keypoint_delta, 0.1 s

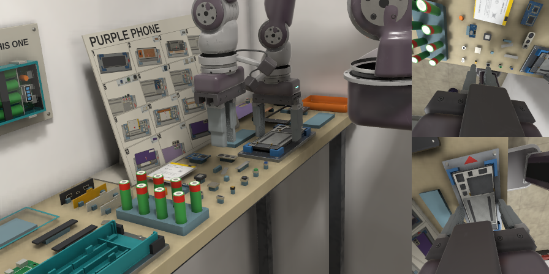R 137 363 1114, 1 100 0, 83 -1 -55, 80. L 11 291 886, 0 100 1, 55 -1 84, 21. Base. Camera 394, -2 31 95, 100 7 0

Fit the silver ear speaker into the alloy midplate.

R500490500495499503505499497 L487513460499500499499500499 B500500500
